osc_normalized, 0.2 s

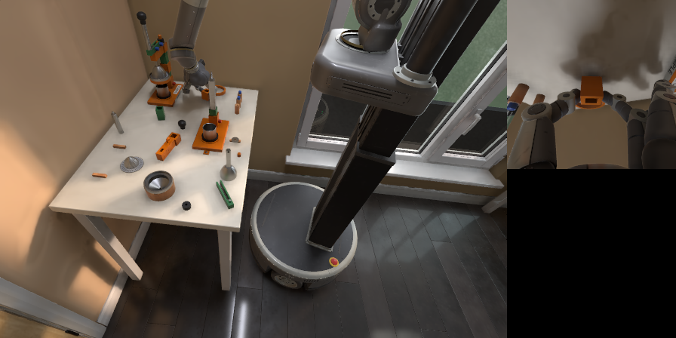R 652 -152 811, -3 -50 -86, 99 -12 3, 30, tips 0 -28 175, 30 112 167, 0 25 177, -30 113 167. Base. Camera 113 766 1426, 18 -65 -74, -93 -35 8

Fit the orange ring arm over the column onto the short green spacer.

[0.003, 0.003, 0.226, 0.001, -0.002, -0.143, 0.80, 0.000, -0.008, 0.004, 0.000, -0.008, 0.003, 0.000, 0.008, 0.006, 0.000, -0.019, 0.009, 0.000, 0.000, 0.000]
